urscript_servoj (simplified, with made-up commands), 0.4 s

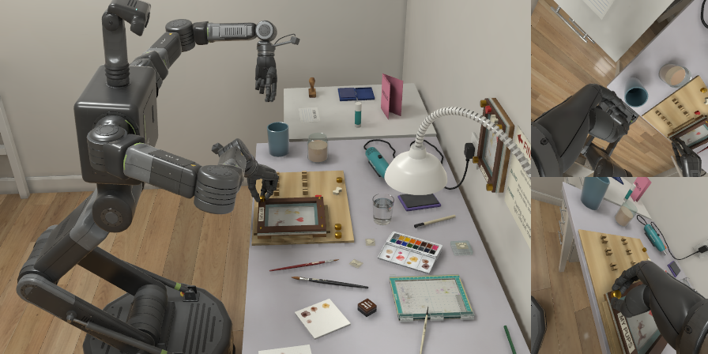R joints 91 33 -106 121 45 -53 60, 401 -5 55, -1 0 -100, 71 71 -1, 12, tips 15 32 124, 24 59 126, 6 60 126, -10 42 56, -22 42 51. L joints 117 79 -110 87 119 -91 92, 421 401 201, -9 -88 -47, -5 -46 88, 23, tips 15 -27 124, 24 -66 125, 6 -66 125, -10 -40 66, -21 -39 59. Torso joints 231. Base. Camera 513 -1607 1117, -5 85 -53, 100 3 -5
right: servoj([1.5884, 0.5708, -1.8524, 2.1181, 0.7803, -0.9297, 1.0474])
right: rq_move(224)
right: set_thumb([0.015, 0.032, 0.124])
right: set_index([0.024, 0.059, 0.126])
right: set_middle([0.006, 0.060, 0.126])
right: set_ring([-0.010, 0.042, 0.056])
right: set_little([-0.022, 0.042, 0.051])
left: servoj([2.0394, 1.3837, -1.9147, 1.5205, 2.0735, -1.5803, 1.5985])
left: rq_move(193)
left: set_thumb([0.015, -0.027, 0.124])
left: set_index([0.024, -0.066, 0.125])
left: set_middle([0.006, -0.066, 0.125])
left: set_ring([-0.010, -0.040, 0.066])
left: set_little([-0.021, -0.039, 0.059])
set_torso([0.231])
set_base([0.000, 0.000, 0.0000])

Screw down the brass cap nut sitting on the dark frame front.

right: servoj([1.4369, 0.3198, -1.7290, 2.0931, 0.6548, -1.7001, 1.8891])
right: rq_move(255)
right: set_thumb([0.017, 0.044, 0.120])
right: set_index([0.023, 0.052, 0.123])
right: set_middle([0.006, 0.052, 0.122])
right: set_ring([-0.011, 0.042, 0.056])
right: set_little([-0.022, 0.041, 0.051])
left: servoj([2.0356, 1.3823, -1.9169, 1.5186, 2.0741, -1.5767, 1.5960])
left: set_little([-0.022, -0.039, 0.059])
set_torso([0.232])
set_base([0.000, 0.000, 0.0003])
